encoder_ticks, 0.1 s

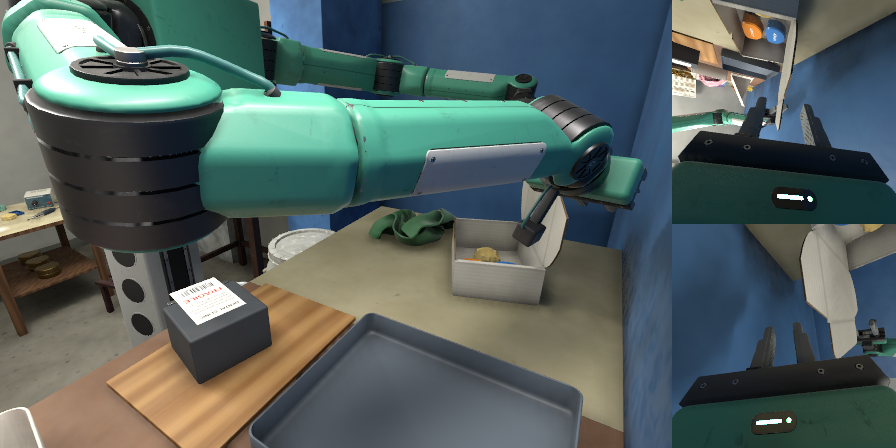R joints 73 36 -80 81 -82 29 -26, 772 -73 228, 48 73 -50, -84 55 0, 24. L joints 78 46 -85 56 145 -76 90, 732 305 243, 3 -86 -51, 100 4 0, 46. Torso joints 696. Base. Camera 579 -649 396, -30 88 -37, 95 31 -3
2873,2459,1134,2973,1120,2380,1756,24,2940,2574,1086,2686,3701,1180,3069,46,696,0,0,2048

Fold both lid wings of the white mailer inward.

2868,2454,1133,2968,1119,2376,1751,24,2932,2570,1096,2694,3691,1190,3075,46,694,0,0,2048
